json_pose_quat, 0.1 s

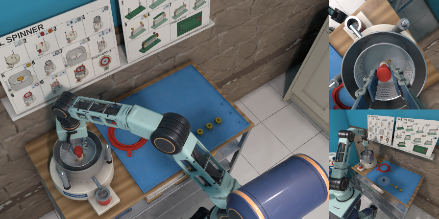R 611 149 201, 0 0 -100, 62 78 -1, 30. Base. Camera -3 526 1445, 32 -48 -82, -78 -62 6
{"arm": {"position": [0.611, 0.149, 0.201], "rotation": [0.001, -0.330, -0.944, 0.003], "gripper": 0.030}, "base": [0.000, 0.000, 0.000]}

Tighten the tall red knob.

{"arm": {"position": [0.610, 0.149, 0.201], "rotation": [0.002, -0.523, -0.853, 0.002], "gripper": 0.000}}
